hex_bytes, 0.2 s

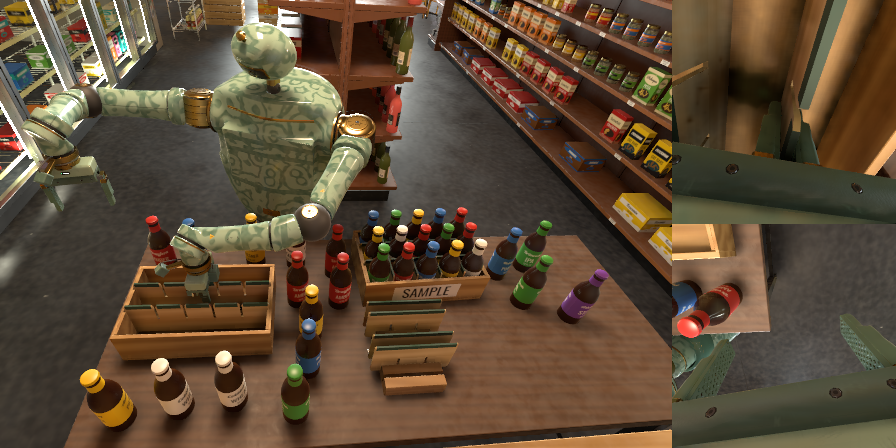R -610 629 745, 1 100 0, -97 1 -26, 110. L -304 838 620, 0 100 0, -7 0 100, 8. Base. Camera 898, 4 66 75, 100 -6 0

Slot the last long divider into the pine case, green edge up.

8008008008008008000008067FA804800800800D1E800800800
